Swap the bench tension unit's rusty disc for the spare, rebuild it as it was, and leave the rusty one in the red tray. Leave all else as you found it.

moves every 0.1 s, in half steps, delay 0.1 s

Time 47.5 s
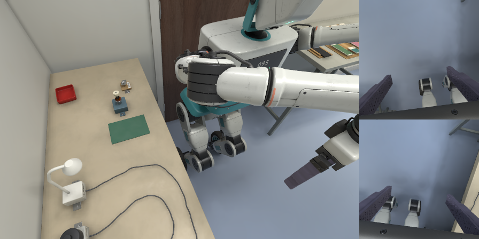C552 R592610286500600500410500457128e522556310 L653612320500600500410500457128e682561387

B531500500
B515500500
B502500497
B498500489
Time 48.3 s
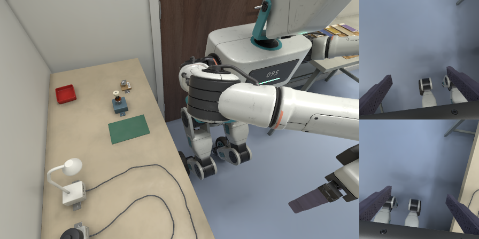C552 R584610277500600500406500466128e517556307 L648611304500600500406500466128e683561368

R497500499 B503500445
B504500438
B504500433
L499500498 B504500428
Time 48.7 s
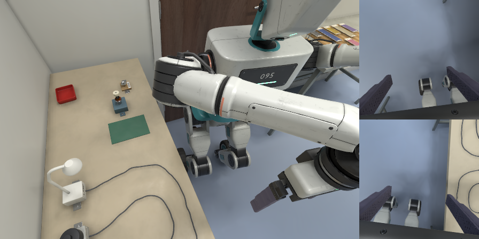C552 R560610275500600500401500484128e499556317 L628612290500600500401500484128e674561346

B504499425
B504499422
B504500422
R498500501 B504500422
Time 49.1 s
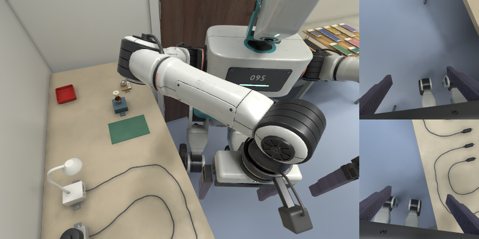C552 R529610280500600500400500508128e481556335 L599611278500600500400500508128e658561321

B504500423
B504500426
B503500430
B503499435
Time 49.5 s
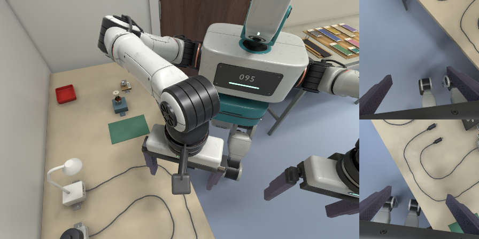C552 R502610291500600500405500531128e467556356 L569612273500600500405500531128e636561302

B503499441
R502500499 B503500449
B502500456
B502500464
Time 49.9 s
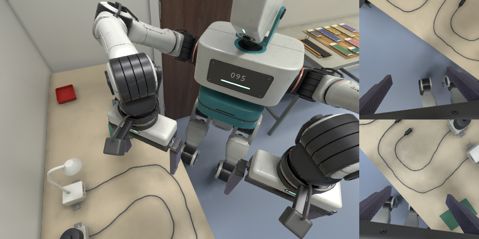C552 R486610301500600500410500545128e462556369 L550611274500600500410500544128e622561293

R500500500 L503500501 B502500473
B501500483
R502500496 L503500498 B500500493
hold
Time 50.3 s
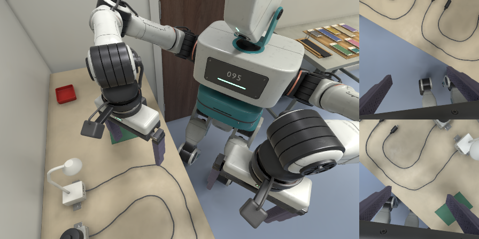C552 R479610307500600500414500551128e460556378 L541611275500600500414500551128e613561288

hold
hold
hold
R491502520500524500460
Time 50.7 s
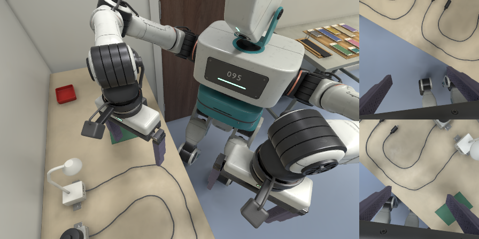C552 R479610307500600500414500551128e460556378 L541611275500600500414500551128e613561288

R481504542500548500460
R470506563500568500460
R466508575500584500500e467488576
R464508580500590500460e471488583
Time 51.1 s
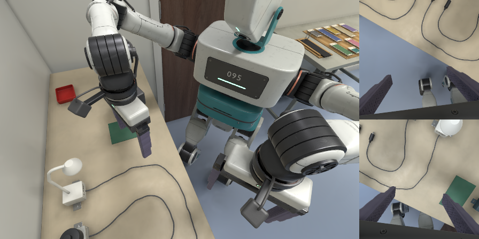C552 R473612319500600500449500586088e453554391 L541611275500600500414500551128e613561288

R464508580502590499460e474496584
R463508578502590499500e477502582
R463508578502592499500e482504581
R464508580502592499500e484508582
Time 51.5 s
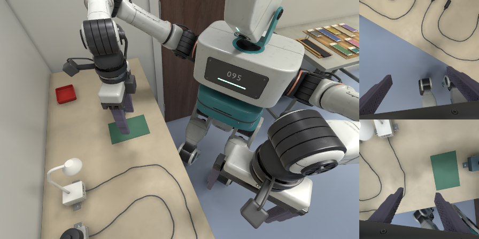C552 R465613337500600500517500599052e448554410 L541612275500600500414500551128e613561288

R464508580502590499500e488514580
R463508578502590499500e487524578
R465508577500590500500e482542574
R463508578501590502500e480558568
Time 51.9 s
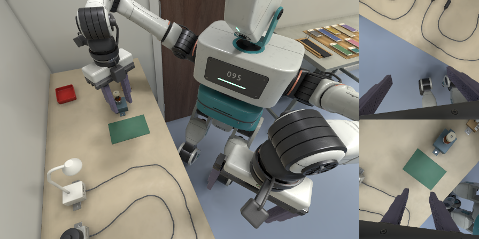C552 R457615355501600499576500565048e444560428 L541611275500600500414500551128e613561288

R464508580503592501500e486560565
R463508578502592499500e489566563
R463508578502590499500e493568558
R463514578503590501500e498570555
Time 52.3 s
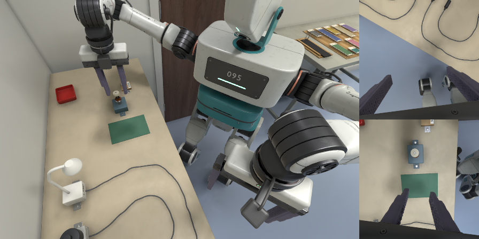C552 R449617372501600499600499501048e441576443 L541611275500600500414500551128e613561288

R466520572503586501500e502572550
R476526552503566501500
R483530534503544501500
R488528523503534501500
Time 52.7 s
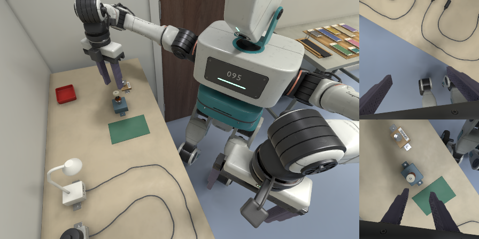C552 R443623384500600499587500451048e442589452 L541611275500600500414500551128e613561288

R490528518502528499500
R494518509500518500500
hold
R502500499
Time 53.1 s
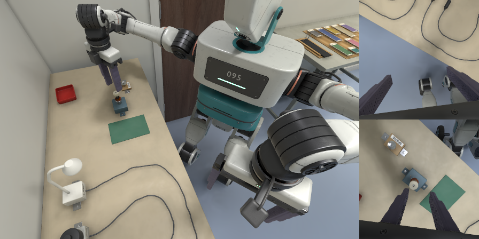C552 R442627387500600500579499439048e443593454 L541611275500600500414500551128e613561288

hold
hold
R500512500
R498524501
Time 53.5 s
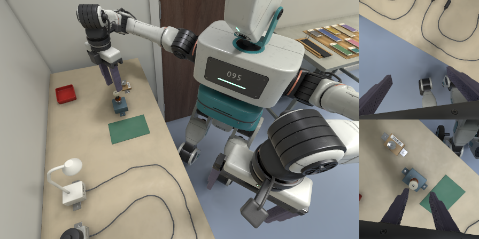C552 R442628387500600500579500439048e443594454 L541611275500600500414500551128e613561288

R494530509
R492530517
R493528519
R493522516
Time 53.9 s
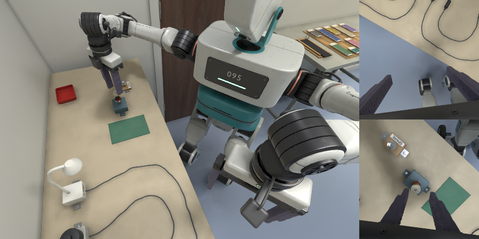C552 R441634389500600500579500439048e445599457 L541611275500600500414500551128e613561288

R495512508
hold
R500500500
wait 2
Re500496504
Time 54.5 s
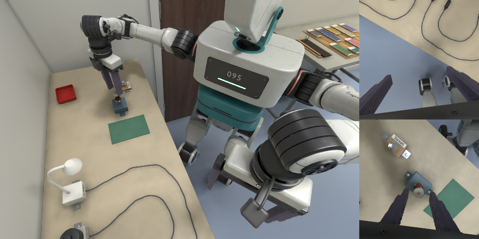C552 R440636390500600500580500439048e445601458 L541611275500600500414500551128e613561288

hold
Re503490505 Le500500500
hold
Re500492504
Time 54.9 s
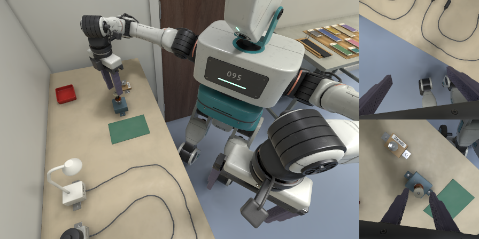C552 R440636391500600500580500439048e446599459 L541611275500600500414500551128e613561288

hold
Re504490507 Le501500502
hold
hold
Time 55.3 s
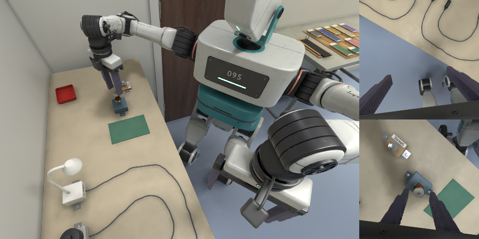C552 R440636391500600500579500439048e446598460 L541612275500600500414500551128e613561288

Re503488505 Le500500500
hold
Re506490506
R500500500e504488507 Le500502500
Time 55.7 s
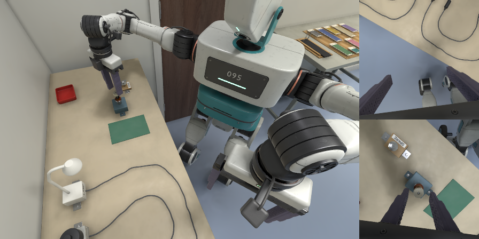C552 R440636390500600500580500439048e446596460 L541611275500600500414500551128e613561288

Re506486506
hold
Re503488505 Le500500500
hold
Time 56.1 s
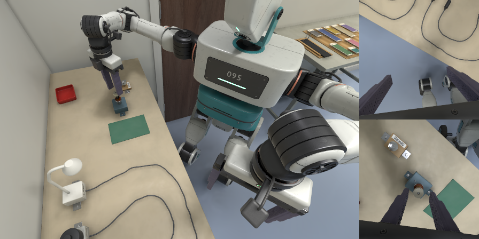C552 R440636390500600500580500439048e447593461 L541611275500600500414500551128e613561288

Re507484508
Re508480509
Re510478508
Re510478508
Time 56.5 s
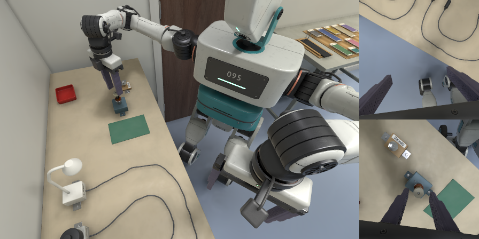C552 R440636390500600500580500439048e447592461 L541611275500600500414500551128e613561288

Re510476508
Re521432515
Re528410518
Re530402515
Re529406506
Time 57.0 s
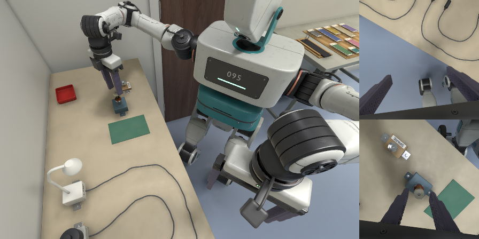C552 R440636391501600499579499439048e451582464 L541611275500600500414500551128e613561288

Re529416501
Re531426500
Re533430496
Re526446493
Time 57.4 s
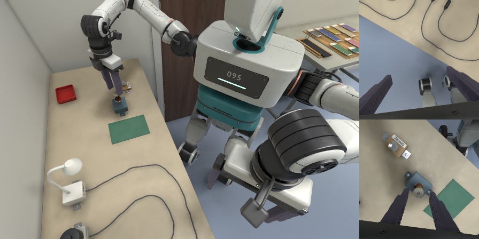C552 R440636390500600500580500439048e458564463 L541611275500600500414500551128e613561288

hold
hold
R498502501
R498512501
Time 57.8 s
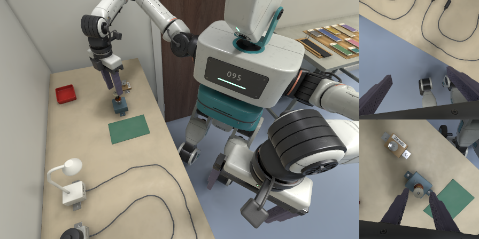C552 R440636390500600500580500439048e459561463 L541611275500600500414500551128e613561288

R498522501
R501526502
R500522500
R500512500
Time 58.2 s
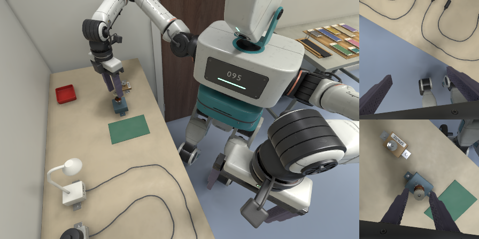C552 R440640391500600500580500439048e458563463 L541611275500600500414500551128e613561288

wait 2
R500500500
R500500500500500500460
R500500500500500500460
R500500500500500500460
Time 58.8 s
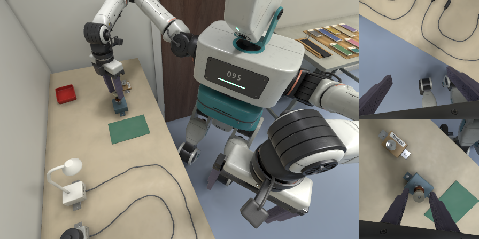C552 R440641391500600500580500439048e458563463 L541611275500600500414500551128e613561288

hold
R500500500500500500468
hold
R500500500500492500500
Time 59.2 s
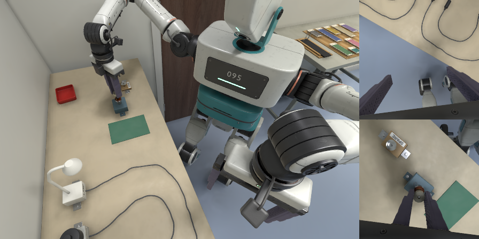C552 R440642391500600500580500439024e458563463 L541611275500600500414500551128e613561288

R500500500500454500500
R500500500500412500500
R500500500498394501500
R500500500498392501500
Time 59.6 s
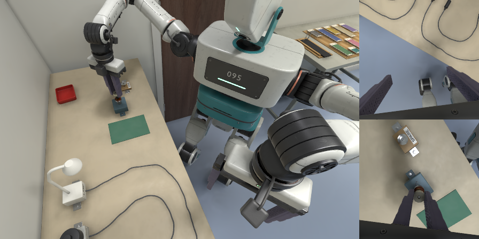C552 R440641391500600500598500480024e456568464 L541611275500600500414500551128e613561288

R500500500500392500500
R500500500500392500500
R500500500500392500500
R500500500500390500500
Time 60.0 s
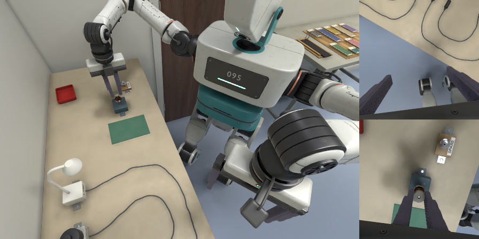C552 R440641391500600500581500559024e454574465 L541611275500600500414500551128e613561288

R502500499500390500500
R502500499498392501500
R502500499498392501500
R500500500500392500500
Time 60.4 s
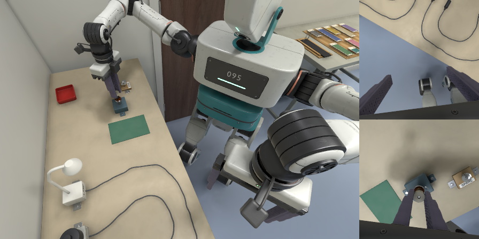C552 R440641391500600499510501599024e453578465 L541611275500600500414500551128e613561288

R501500502500390500500
R501500502500390500500
R501500502500392500500
R501500502500400500500
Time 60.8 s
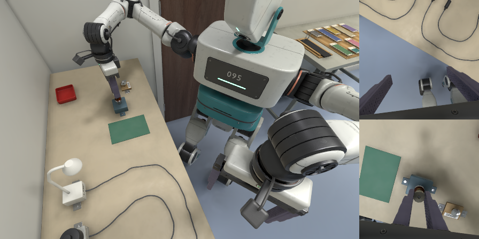C552 R440641390501600499433501574024e452581465 L541612275500600500414500551128e613561288

R501500502500438500500
R501500502500478500500
hold
hold
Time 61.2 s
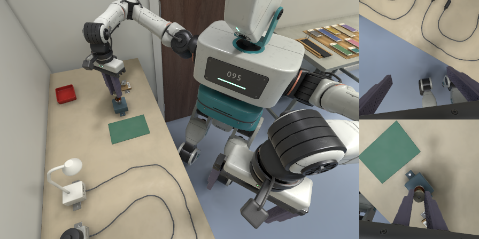C552 R440641390501600499410501543024e451582465 L541612275500600500414500551128e613561288

R501500502500502500510
hold
hold
hold
R500500500500508500500
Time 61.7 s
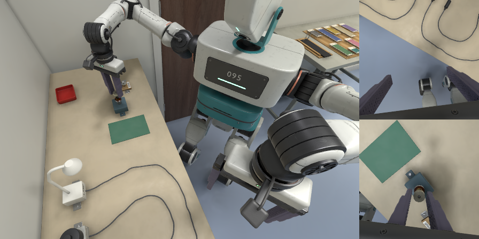C552 R440641391501600499410501544034e452581465 L541611275500600500414500551128e613561288

R499500498500546500500
R500500500500586500500
R500500500502604499500
R500500500502608499500
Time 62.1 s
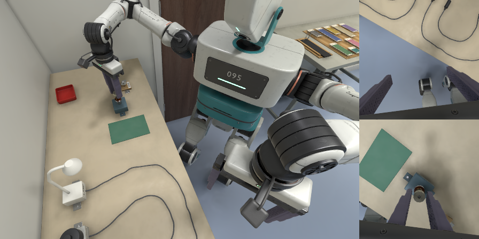C552 R440641391500600499430501571034e452580465 L541611275500600500414500551128e613561288

R500500500500608500500
R500498500500608500500
R500500500500606500500
R498500501500606500500
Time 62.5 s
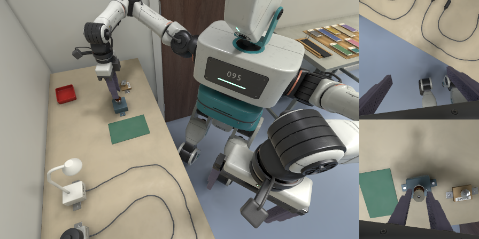C552 R440641391500600500515500599034e453577465 L541611275500600500414500551128e613561288

R500500500499608498500
R500500500499608498500
R500500500500608500500
R499500498500606500500
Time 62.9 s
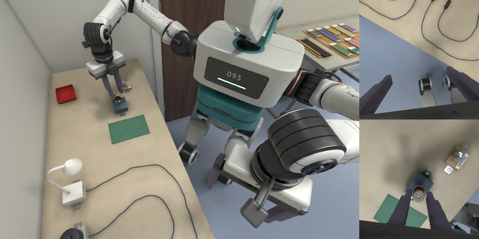C552 R440641391501600500583500556034e454572465 L541611275500600500414500551128e613561288

R500500500500606500500
R500500500500608500500
R502500499500608500500
R500500500500606500500
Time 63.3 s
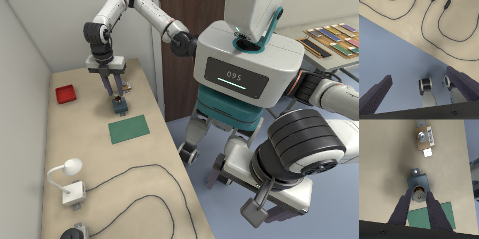C552 R440641391500600500597500477034e457566464 L541611275500600500414500551128e613561288

R500500500500606500500
R500498500499608498500
R500498500500608500500
R500500500500608500500
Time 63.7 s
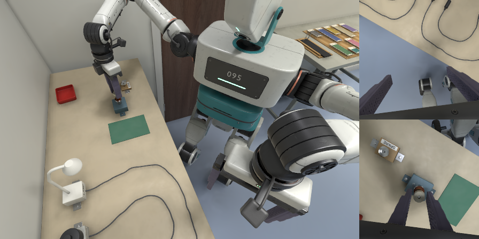C552 R440641391501600500549499413034e460558461 L541611275500600500414500551128e613561288

R500500500500606500500e524454481
R500500500500606500500
R499500498500606500500
R500500500500608500500e516470483
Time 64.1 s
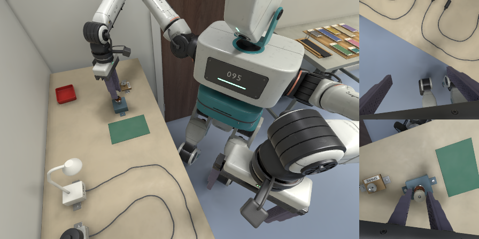C552 R440641391500600500470500405034e465548457 L541612275500600500414500551128e613561288

R500500500500608500500e508486493
R500500500499600498500e502496499
R500500500500560500500
R500500500500520500500
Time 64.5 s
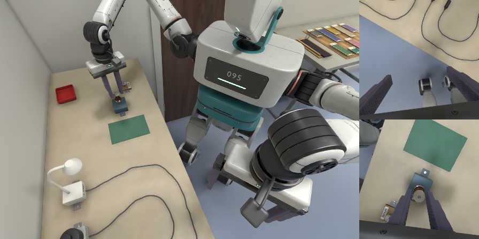C552 R440641391500600499413500451034e466546455 L541611275500600500414500551128e613561288

hold
R500500500500500500466
hold
hold
hold
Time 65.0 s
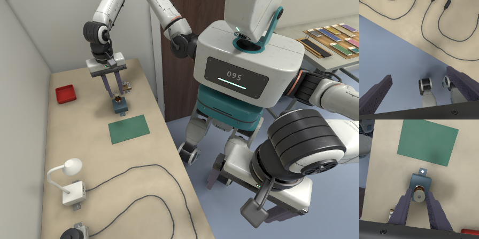C552 R440641391500600500411500455034e467545455 L541611275500600500414500551128e613561288

hold
hold
R500500500500492500500
R500500500500452500500
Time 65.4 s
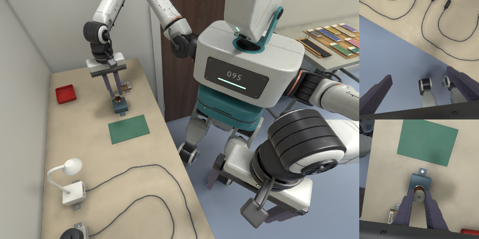C552 R440641391500600499411500454024e466546455 L541611275500600500414500551128e613561288

R500500500500412500500
R500500500500396500500
R500500500500392500500
R500500500500390500500
